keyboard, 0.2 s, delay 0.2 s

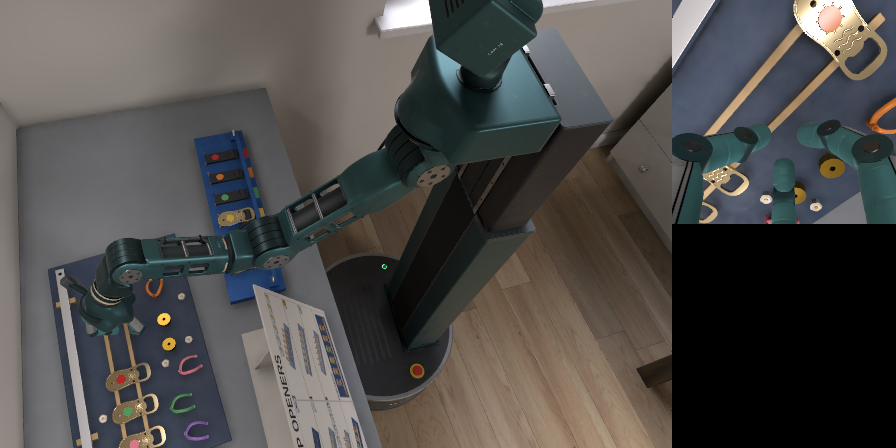R -354 1073 343, 0 100 0, 83 0 56, 26, tips 0 -21 152, 19 11 153, -18 10 153. Base. Camera 1135, 7 87 49, 100 -9 0

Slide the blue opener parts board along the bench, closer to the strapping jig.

-
